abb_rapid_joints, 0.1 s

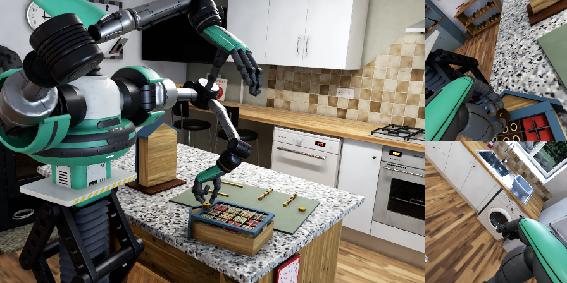R joints 121 22 -78 94 -96 100 -109, 431 7 526, 0 0 -100, 100 0 0, 96, tips 15 -12 123, 21 106 124, 4 106 125, -13 107 122, -28 104 102. L joints 94 78 -120 120 -73 89 51, 227 308 109, 0 1 -100, 97 22 0, 15, tips 15 -32 124, 24 -62 125, 7 -62 125, -10 -40 66, -22 -39 59. Torso joints 404. Base. Camera 797 -815 608, -43 87 -23, 89 45 5
T_ROB_R: MoveAbsJ [120.8,22.0,-77.7,94.1,-95.6,100.3,-109.1], vmax, fine, tool0;
T_ROB_R: g_MoveTo 96.0;
T_ROB_R: Set_thumb [14.9,-12.0,123.1];
T_ROB_R: Set_index [21.1,105.6,124.2];
T_ROB_R: Set_middle [3.9,106.3,125.3];
T_ROB_R: Set_ring [-12.6,106.7,121.6];
T_ROB_R: Set_little [-28.2,104.4,102.2];
T_ROB_L: MoveAbsJ [94.1,78.4,-120.0,119.9,-73.4,89.5,50.7], vmax, fine, tool0;
T_ROB_L: g_MoveTo 14.6;
T_ROB_L: Set_thumb [14.5,-32.2,124.3];
T_ROB_L: Set_index [23.7,-61.7,125.3];
T_ROB_L: Set_middle [6.7,-61.9,124.9];
T_ROB_L: Set_ring [-9.7,-40.2,66.3];
T_ROB_L: Set_little [-21.7,-39.0,59.1];
Set_torso [404.4];
Set_base [0.0,0.0,0.0];

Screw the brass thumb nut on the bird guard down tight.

T_ROB_L: MoveAbsJ [92.6,86.9,-118.1,119.7,-68.1,81.2,63.9], vmax, fine, tool0;
T_ROB_L: g_MoveTo 15.1;
T_ROB_L: Set_thumb [14.7,-32.1,124.3];
T_ROB_L: Set_index [23.7,-60.9,125.7];
T_ROB_L: Set_middle [6.7,-62.3,125.4];
T_ROB_L: Set_ring [-9.7,-40.2,65.8];
T_ROB_L: Set_little [-21.3,-39.0,58.4];
Set_base [0.1,0.1,0.0];
